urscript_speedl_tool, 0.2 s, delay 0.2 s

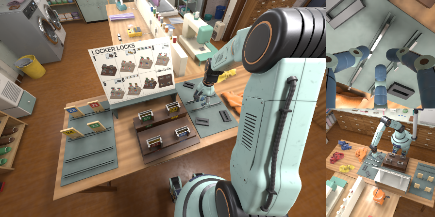R 236 604 465, 0 100 -1, -32 1 95, 25, tips 0 -27 147, 15 9 147, -15 9 147. Base. Camera 715, 0 83 56, 100 0 0

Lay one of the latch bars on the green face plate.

speedl(in_tool([-0.050, 0.000, 0.047, 0.00, 0.00, 0.00]), a=5)
rq_move(210)
set_thumb([0.000, 0.000, 0.000])
set_index([0.000, 0.000, 0.000])
set_middle([0.000, 0.000, 0.000])
set_base([0.000, 0.000, 0.00])
